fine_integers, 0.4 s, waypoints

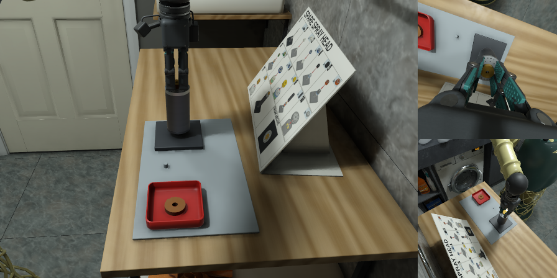R 643 243 171, 0 1 -100, 0 100 1, 24. Camera 644 -502 540, 8 80 -59, 100 -9 2
64305,24286,17134,-2,-31379,-209,2430

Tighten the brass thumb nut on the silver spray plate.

64323,24272,17017,-12821,-28582,-136,1547
